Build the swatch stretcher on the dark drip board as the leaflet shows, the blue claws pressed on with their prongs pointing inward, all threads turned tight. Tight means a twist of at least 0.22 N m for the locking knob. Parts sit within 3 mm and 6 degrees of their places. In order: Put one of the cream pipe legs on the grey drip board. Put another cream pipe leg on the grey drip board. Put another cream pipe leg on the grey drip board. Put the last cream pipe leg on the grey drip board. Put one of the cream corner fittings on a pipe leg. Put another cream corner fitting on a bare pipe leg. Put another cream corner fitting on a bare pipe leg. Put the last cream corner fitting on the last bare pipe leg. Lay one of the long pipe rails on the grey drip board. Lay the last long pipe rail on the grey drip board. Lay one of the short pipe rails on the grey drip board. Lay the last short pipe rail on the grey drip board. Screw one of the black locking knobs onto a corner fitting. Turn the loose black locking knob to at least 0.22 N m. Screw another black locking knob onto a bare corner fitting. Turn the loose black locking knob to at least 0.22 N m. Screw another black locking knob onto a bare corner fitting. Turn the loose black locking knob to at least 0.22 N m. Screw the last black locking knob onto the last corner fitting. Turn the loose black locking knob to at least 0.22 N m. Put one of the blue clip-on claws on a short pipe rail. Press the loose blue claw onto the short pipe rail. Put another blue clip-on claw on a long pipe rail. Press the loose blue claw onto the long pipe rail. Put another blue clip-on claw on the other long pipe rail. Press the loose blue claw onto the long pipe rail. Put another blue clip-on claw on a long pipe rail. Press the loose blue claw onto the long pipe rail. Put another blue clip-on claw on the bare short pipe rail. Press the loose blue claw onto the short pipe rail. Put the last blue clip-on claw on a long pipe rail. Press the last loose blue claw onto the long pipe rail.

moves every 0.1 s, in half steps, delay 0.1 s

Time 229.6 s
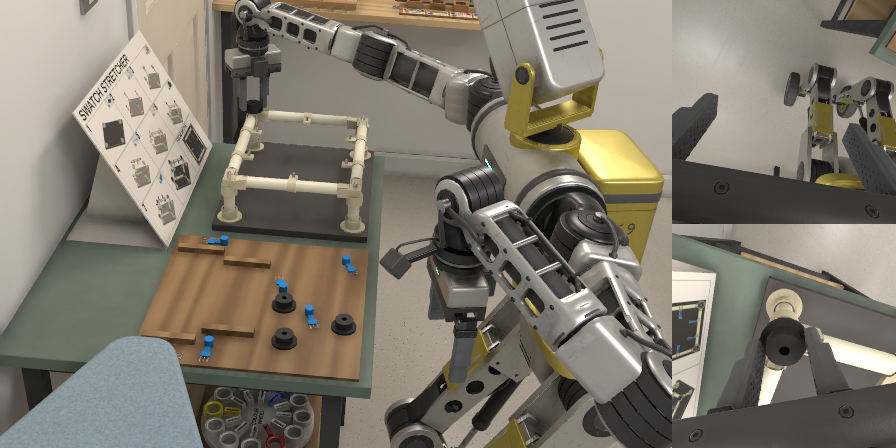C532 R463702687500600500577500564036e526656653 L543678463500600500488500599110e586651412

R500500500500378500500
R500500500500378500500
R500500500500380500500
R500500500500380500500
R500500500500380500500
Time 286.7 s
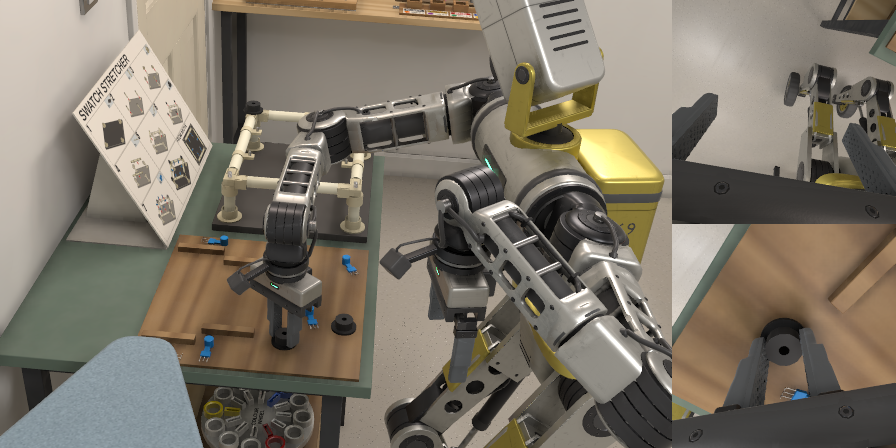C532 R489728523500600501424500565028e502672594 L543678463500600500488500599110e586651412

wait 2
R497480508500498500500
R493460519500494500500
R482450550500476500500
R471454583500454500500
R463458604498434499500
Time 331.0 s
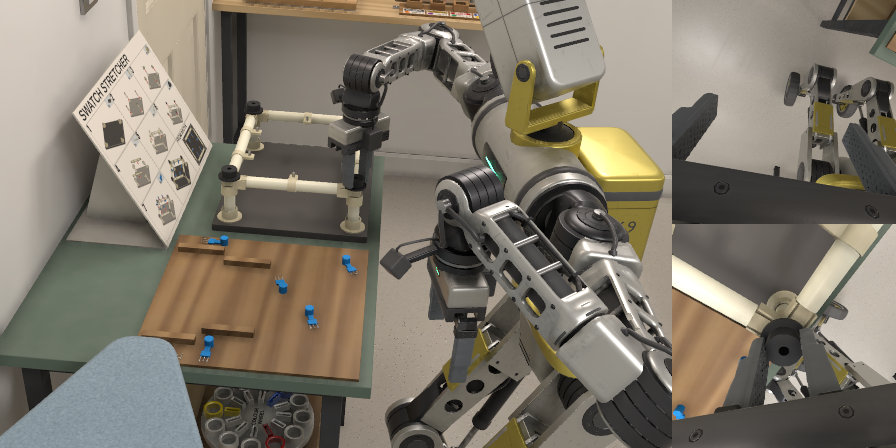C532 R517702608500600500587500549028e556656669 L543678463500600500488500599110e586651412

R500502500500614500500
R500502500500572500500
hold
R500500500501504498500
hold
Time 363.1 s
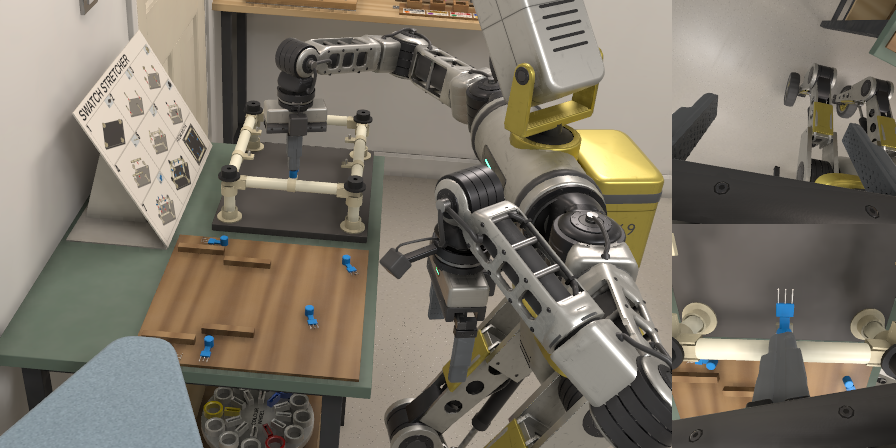C532 R488700616500600500598500520000e541659663 L543678463500600500488500599110e585653412

R534488453500466500500
R552512433501440498528
R557526425501422498500
R555530428500414500500
R553530432498412499500
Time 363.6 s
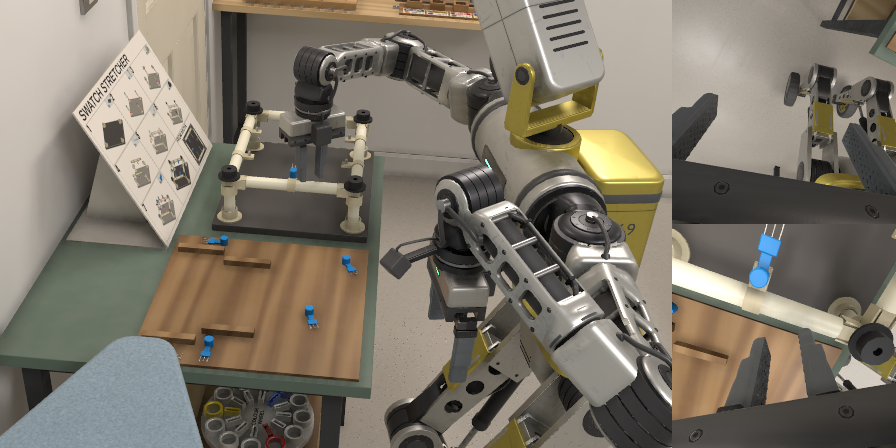C532 R499700601500600501578500563028e536660660 L543678463500600500488500599110e585653412

R549530434498412499500
R549536434500412500500e462516471
R548544436500414500500e462520471
R539552449498428499500
R526560467498444499500
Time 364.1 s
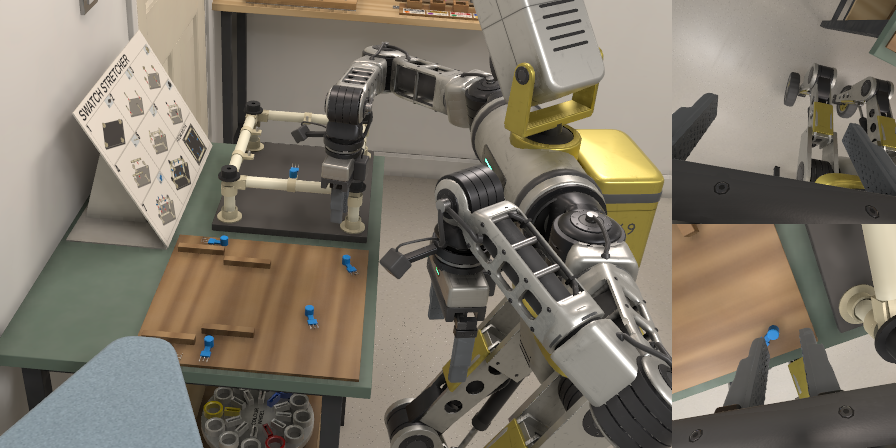C532 R512710584500600500509500600028e527666653 L543678463500600500488500599110e585653412

R513554482500466500500
R503540495500486500500
R500520500
R499506502500500500500
R500500500
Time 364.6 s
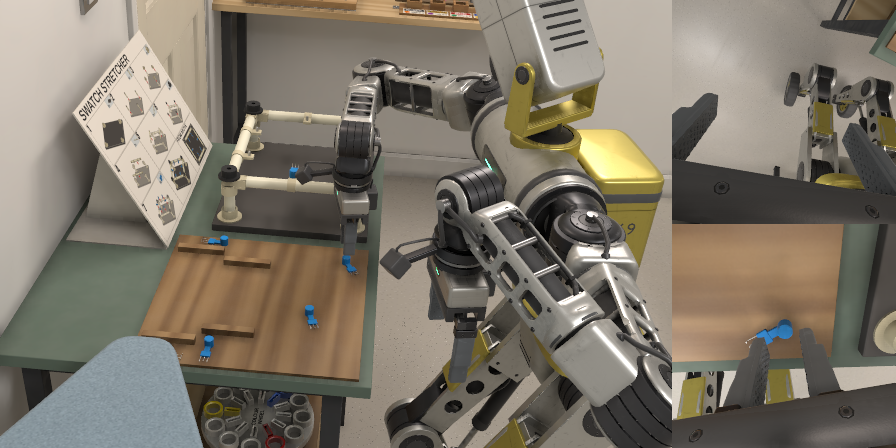C532 R515721581500600500487500599028e526670652 L543678463500600500488500599110e585653412

hold
R500502500
R499514502
R499528502
R499530502
R500524500
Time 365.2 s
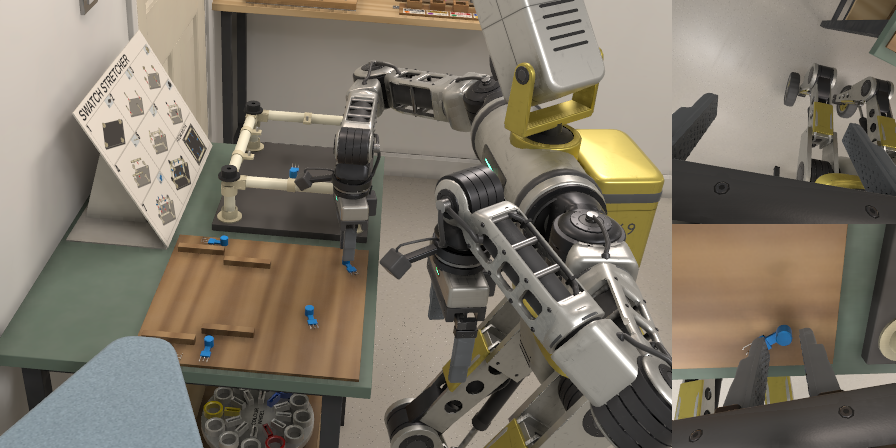C532 R514725581500600500487500599028e527672652 L543678463500600500488500599110e585653412

R500514500
R500506500
hold
hold
R500500500500500500472
hold
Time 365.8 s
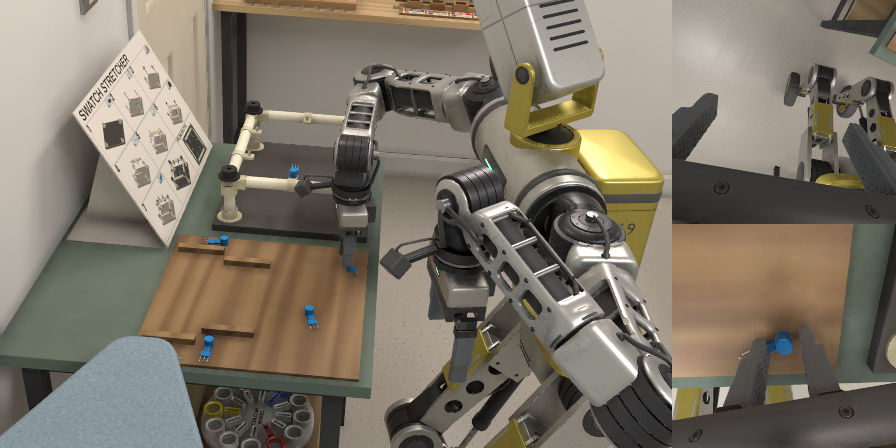C532 R514727581500600500487500599028e527673652 L543678463500600500488500599110e585653412

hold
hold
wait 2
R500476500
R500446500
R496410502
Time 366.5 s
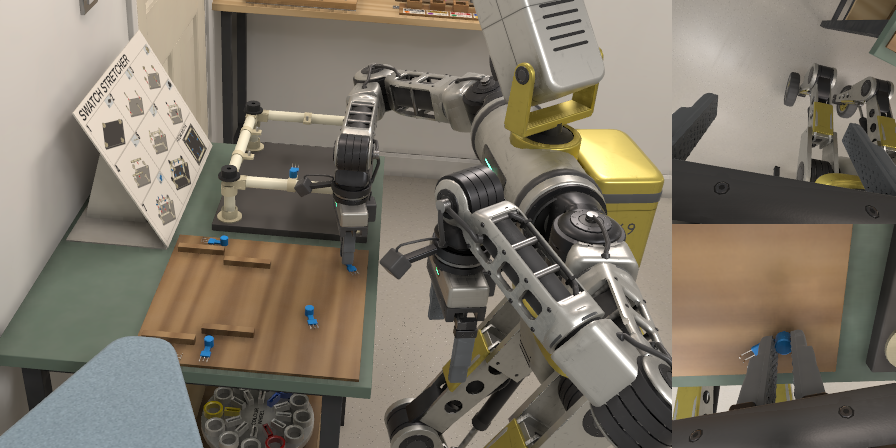C532 R514722581500600500487500599014e527671652 L543678463500600500488500599110e585653412

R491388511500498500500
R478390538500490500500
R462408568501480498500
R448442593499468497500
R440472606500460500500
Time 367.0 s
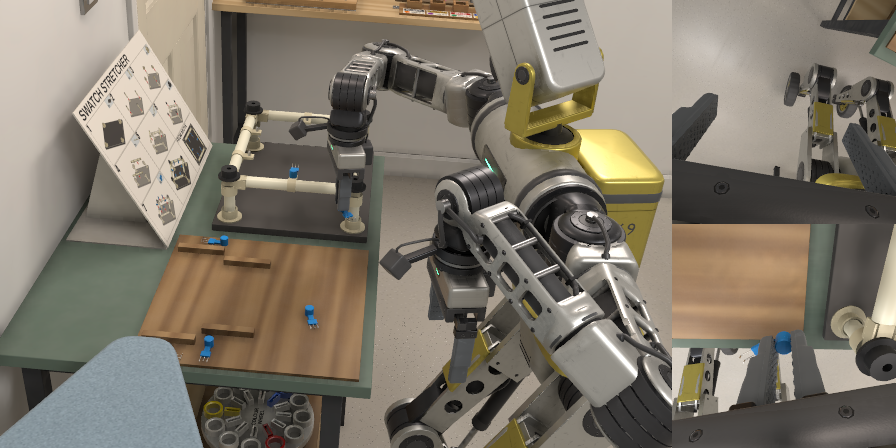C532 R508698591500600500477500597014e533660659 L543678463500600500488500599110e585653412

R436488613500454500500
R433492614502450501500
R433494614502446501500
R435494615502446501500
R434494617501446503500
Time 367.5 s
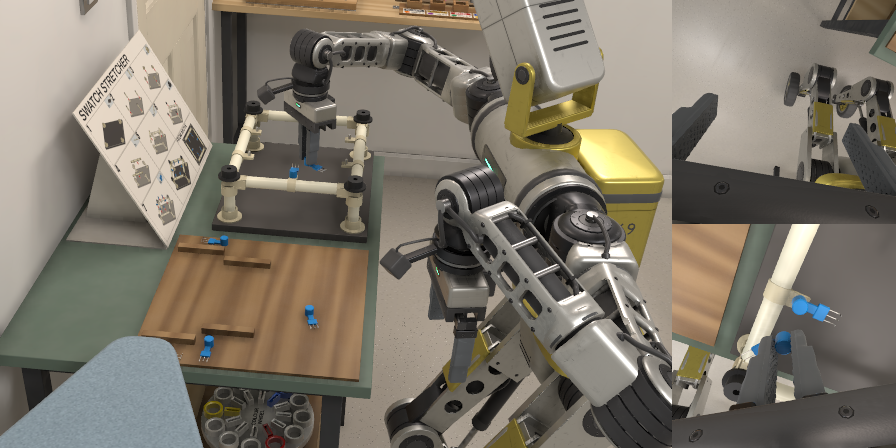C532 R491695621501600499437501578014e545658665 L543678463500600500488500599110e585653412

R432494615501448503500
R433494614502452501500e486494496
R434496612502456501500
R437498607502464501500
R443504594502474501500
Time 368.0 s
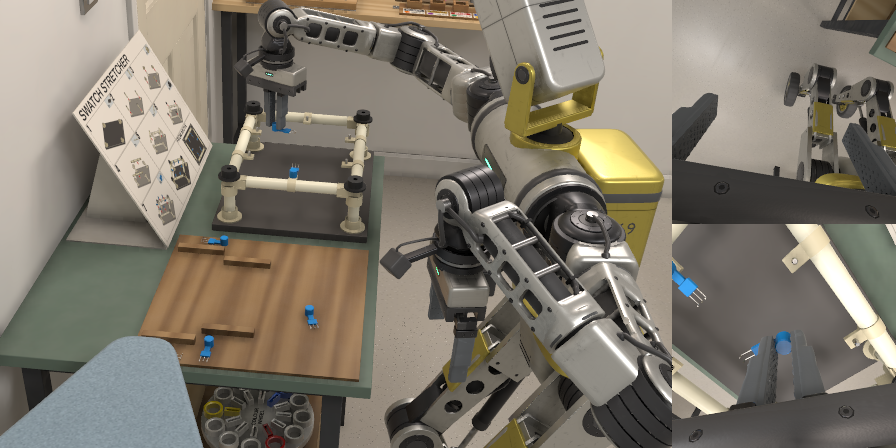C532 R474693651501600499410501544014e541657664 L543678463500600500488500599110e585653412

R461512563503486502500
R479520534503494502500
R491516514
hold
R498502499
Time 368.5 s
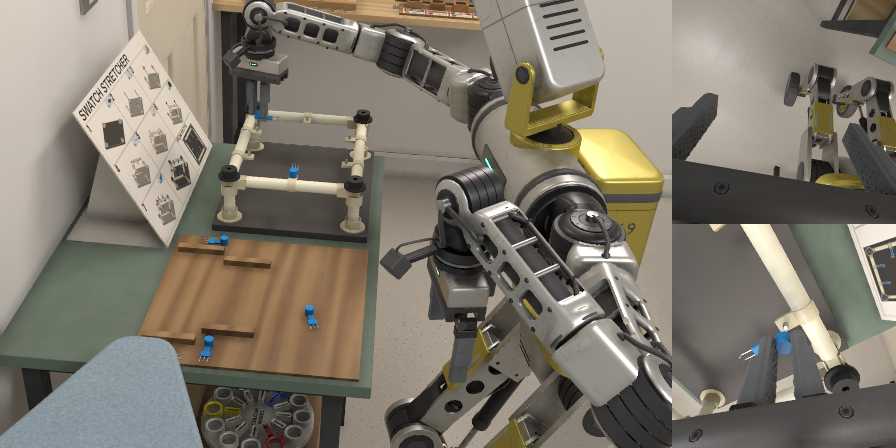C532 R467696663500600500407500536014e538658662 L543678463500600500488500599110e585653412

hold
hold
R498508499
R498516499501500498500
R498520499
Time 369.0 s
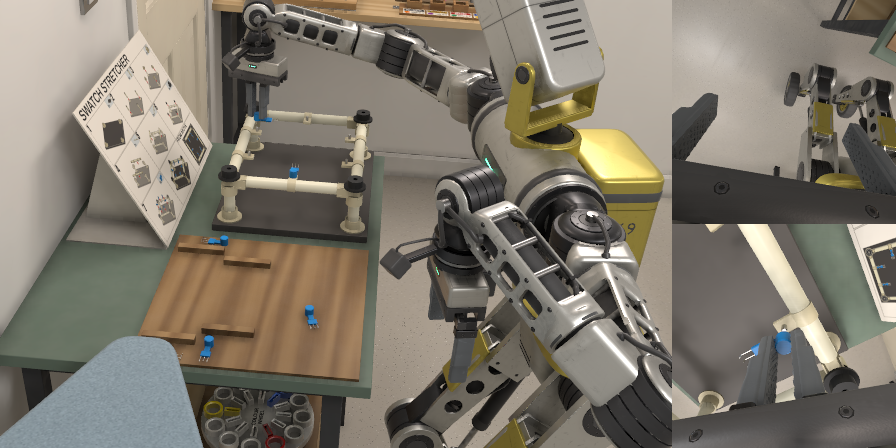C532 R467698663500600500407500536014e537658661 L543678463500600500488500599110e585653412

R498518499
R500516500
R500516500
R500514500
R500510500
